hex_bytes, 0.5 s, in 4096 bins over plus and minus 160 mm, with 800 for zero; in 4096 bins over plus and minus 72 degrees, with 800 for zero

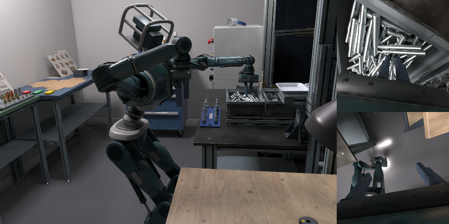R 44 311 1135, 0 100 0, -27 0 -96, 110. L 470 478 1795, -5 96 -26, 100 7 7, 15. Base. Camera 1410, -1 30 95, 100 4 0

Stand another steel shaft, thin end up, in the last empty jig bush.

8008008008008008000008098068087FE7FD802FFD800800800
